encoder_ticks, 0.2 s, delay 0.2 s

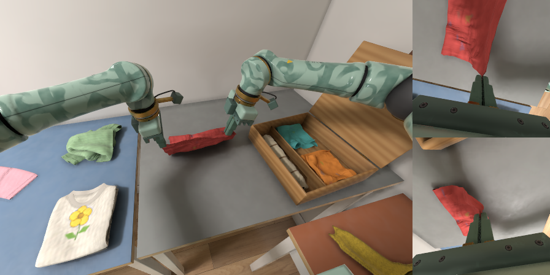R joints 102 47 -95 97 -106 85 115, 539 -190 130, 5 27 -96, -100 2 -5, 2. L joints 99 18 -89 86 119 -100 10, 537 27 131, 5 -12 -99, -100 -1 -5, 2. Torso joints 267. Base. Head -14 46. Camera 174 -20 503, 68 -17 -72, -25 -97 0
3214,2579,963,3151,845,3019,3354,2,3170,2248,1039,3024,3399,907,2157,2,267,0,0,2048,1884,2568

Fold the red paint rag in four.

3210,2603,962,3195,843,3022,3372,4,3170,2259,1032,3065,3412,908,2184,4,267,0,0,2048,1886,2569
